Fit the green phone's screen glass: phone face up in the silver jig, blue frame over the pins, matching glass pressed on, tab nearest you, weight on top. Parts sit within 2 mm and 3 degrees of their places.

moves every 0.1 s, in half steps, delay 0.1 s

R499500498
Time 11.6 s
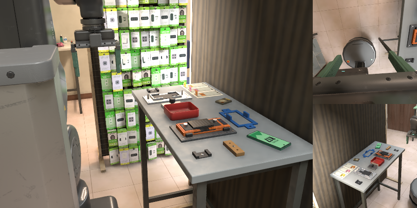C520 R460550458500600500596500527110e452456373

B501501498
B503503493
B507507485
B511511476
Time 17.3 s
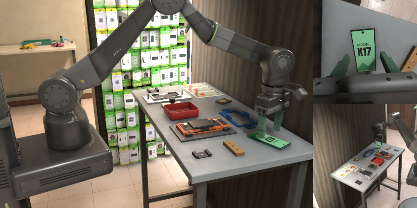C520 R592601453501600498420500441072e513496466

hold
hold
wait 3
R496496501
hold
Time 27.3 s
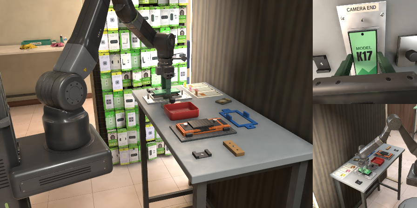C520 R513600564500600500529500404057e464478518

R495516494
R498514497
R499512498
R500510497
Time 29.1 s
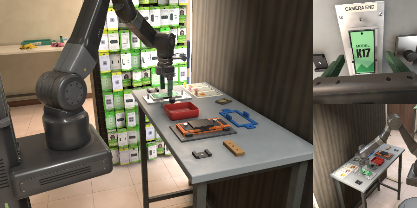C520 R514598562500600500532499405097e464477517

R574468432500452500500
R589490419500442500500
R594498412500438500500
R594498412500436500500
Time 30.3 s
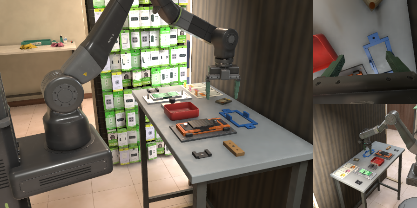C520 R569592511500600500600500503097e492482494

R558516447500464500500
R539524462499478498500
R523528477499488498500
R510520490
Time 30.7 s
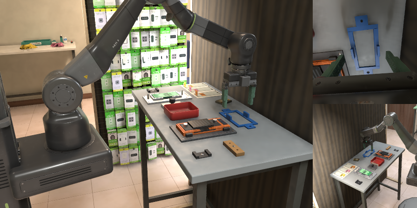C520 R580596501500600500596500526097e501488489

R502510496
hold
hold
hold
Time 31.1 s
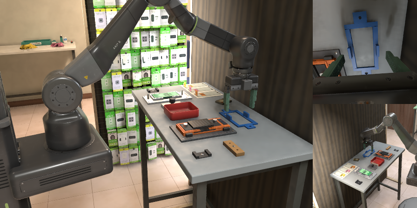C520 R581598500500600500596500527097e503490489

hold
R498498501
R497498502
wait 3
R497508500
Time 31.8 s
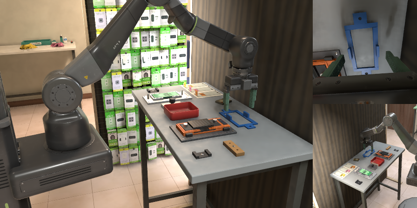C520 R581598501500600500596500527097e503490489

R497518500
R494526499500498500500
R494526499
R494524499
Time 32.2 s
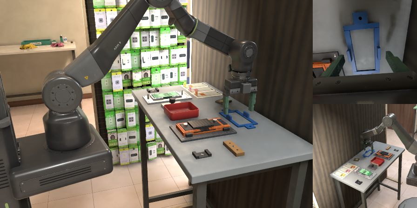C520 R580602501500600500596500528097e504491490

R496520498
R497512500
hold
hold
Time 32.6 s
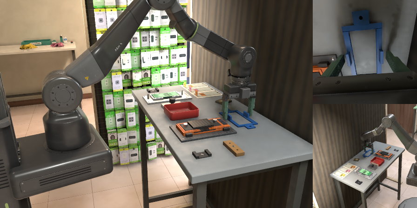C520 R580606500500600500596500528097e505493490

hold
R497498500502498499481
hold
R499498498500500500500
hold
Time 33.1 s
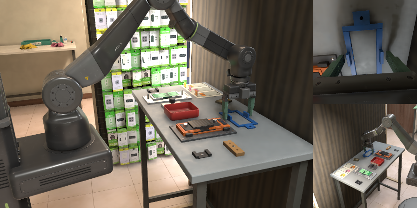C520 R580606501500600500596500529097e505493490

hold
hold
R497488500
R497468500
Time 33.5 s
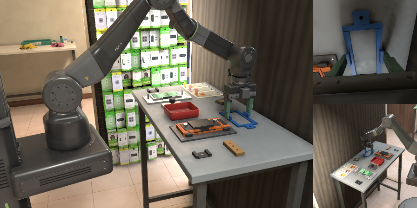C520 R580606500500600500596500529082e505493490

R491444507500506500500
R476426521500514500500
R452436542500530500500
R426462565500548500500
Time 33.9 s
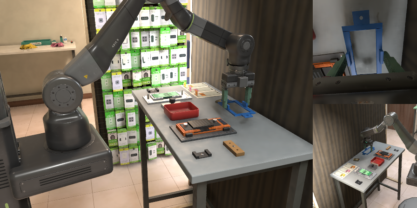C520 R577594503500600500598500521082e500488490

R410486580500558500500
R405494584500562500500
R404498585501564502500
R404500585501564502500
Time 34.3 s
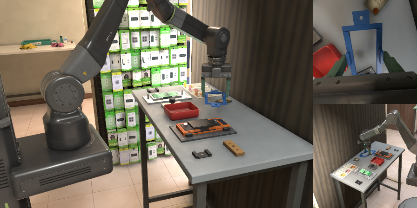C520 R561591518501600500599499485082e488479495

R405500584501562502500
R405498584501562502500
R405498584500564500500
R405498584500564500500
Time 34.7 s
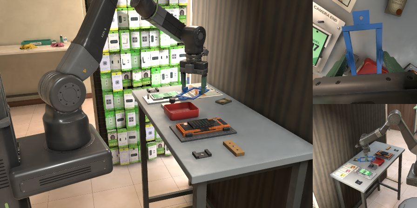C520 R539591539500600500578500437082e476475503

R408498581501562502500
R416498575503556500500
R428502564503548500500
R441508551501538502500
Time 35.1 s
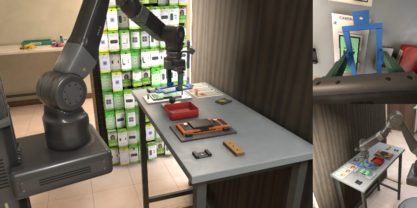C520 R520591556501600500545500411082e466474509

R457516536501526502500
R473522521500514500500
R485518509500506500500
hold
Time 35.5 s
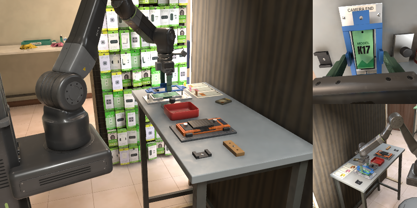C520 R512595563500600500529500404082e462475514

hold
hold
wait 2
R499498496
R501498494
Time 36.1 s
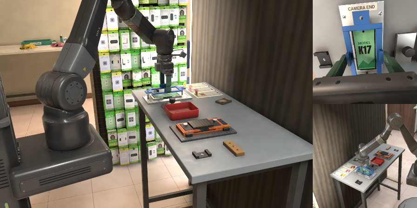C520 R512595564500600500529500404082e462475515

hold
hold
hold
R499506498
R499516498
